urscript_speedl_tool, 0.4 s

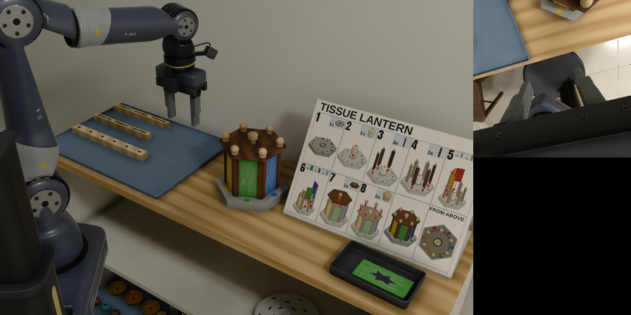R -121 575 1108, 1 100 0, 83 0 -56, 60. Base. Camera 842, 0 53 85, 100 -1 0

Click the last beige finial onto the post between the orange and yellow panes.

halt
